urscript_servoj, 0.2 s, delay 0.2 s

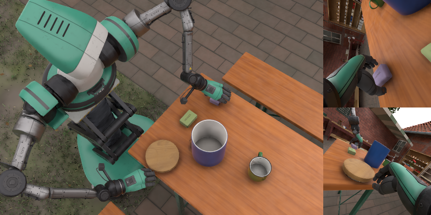R joints 105 65 -129 111 -156 -19 -126, 467 -103 48, 14 53 -84, 44 73 53, 4, tips 15 37 124, 21 56 126, 4 56 125, -12 57 122, -28 59 109. L joints -31 128 5 126 33 -57 91, 457 392 31, -5 45 -89, -99 -13 -1, 76, tips 15 -2 124, 21 -92 125, 4 -92 125, -12 -93 122, -28 -94 107. Torso joints 193. Camera 901 -324 1446, -38 31 -87, 75 65 -9
servoj([1.8329, 1.1334, -2.2492, 1.9457, -2.7254, -0.3384, -2.2030]) # right
rq_move(244) # right
set_thumb([0.015, 0.037, 0.124]) # right
set_index([0.021, 0.056, 0.126]) # right
set_middle([0.004, 0.056, 0.125]) # right
set_ring([-0.012, 0.057, 0.122]) # right
set_little([-0.028, 0.059, 0.109]) # right
servoj([-0.5447, 2.2353, 0.0847, 2.1936, 0.5816, -1.0006, 1.5857]) # left
rq_move(54) # left
set_thumb([0.015, -0.002, 0.124]) # left
set_index([0.021, -0.092, 0.125]) # left
set_middle([0.004, -0.092, 0.125]) # left
set_ring([-0.012, -0.093, 0.122]) # left
set_little([-0.028, -0.094, 0.107]) # left
set_torso([0.193])

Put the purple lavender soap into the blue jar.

set_index([0.021, 0.057, 0.126]) # right
set_middle([0.004, 0.057, 0.125]) # right
set_ring([-0.012, 0.058, 0.122]) # right
servoj([-0.5842, 2.2271, 0.0960, 2.1751, 0.5522, -0.9993, 1.6011]) # left
rq_move(55) # left
set_thumb([0.015, -0.001, 0.124]) # left
